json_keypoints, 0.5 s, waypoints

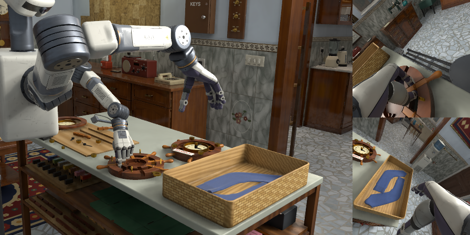R 435 -449 353, 0 0 -100, 100 0 0, 96, tips 15 -12 123, 21 106 124, 4 106 125, -13 107 122, -28 104 102. L 390 1 24, -4 -2 -100, 23 97 -3, 2, tips 16 -35 124, 16 -59 125, 7 -45 63, -10 -43 56, -22 -41 51. Base. Camera -231 -1323 599, 54 80 -25, 83 -55 3
{"right": {"points": [434.8, -448.8, 473.5, 377.2, -448.6, 353.3, 493.2, -448.9, 353.6], "thumb": [14.9, -12.0, 123.1], "index": [21.1, 105.6, 124.2], "middle": [3.9, 106.3, 125.3], "ring": [-12.6, 106.7, 121.6], "little": [-28.1, 104.4, 102.2]}, "left": {"points": [395.5, 3.7, 143.6, 392.9, 12.2, 23.4, 387.9, -9.5, 24.0], "thumb": [15.7, -34.8, 124.4], "index": [16.1, -58.7, 125.4], "middle": [6.8, -45.5, 62.8], "ring": [-10.0, -42.8, 55.6], "little": [-22.0, -41.5, 50.5]}, "base": [0.0, 0.0, 0.000]}

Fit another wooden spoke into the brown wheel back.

{"right": {"points": [435.3, -448.8, 473.4, 377.6, -448.7, 353.3, 493.6, -449.0, 353.5]}, "left": {"points": [395.4, 3.7, 142.9, 393.4, 15.1, 22.6, 387.1, -12.1, 23.4], "thumb": [15.6, -30.3, 124.5], "index": [15.0, -63.5, 125.6], "middle": [6.8, -44.6, 63.4], "ring": [-10.1, -43.0, 55.4], "little": [-21.7, -41.5, 50.4]}, "base": [0.0, -0.1, 0.000]}
